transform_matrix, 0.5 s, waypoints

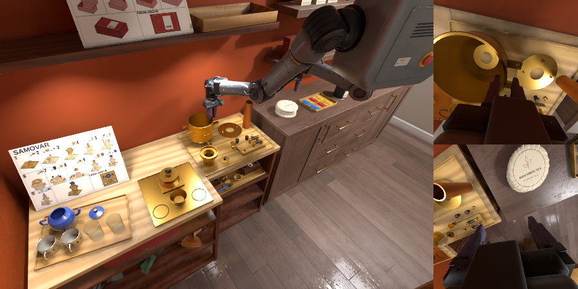R 464 1 1092, 0 0 -100, 0 -100 0, 94. L 531 457 940, 0 0 -100, 25 -97 0, 27. Base. Camera -566 763 1732, 71 -22 -67, -28 -96 3
right matrix: 1.000 0.000 0.001 0.464 0.000 -1.000 0.000 0.001 0.001 0.000 -1.000 1.092; gripper: 0.094
left matrix: 0.967 0.255 0.001 0.531 0.255 -0.967 0.003 0.457 0.002 -0.002 -1.000 0.940; gripper: 0.027
base: 0.000 0.000 0.000

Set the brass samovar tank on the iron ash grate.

left matrix: 0.967 0.255 0.000 0.531 0.255 -0.967 0.002 0.456 0.001 -0.002 -1.000 0.887
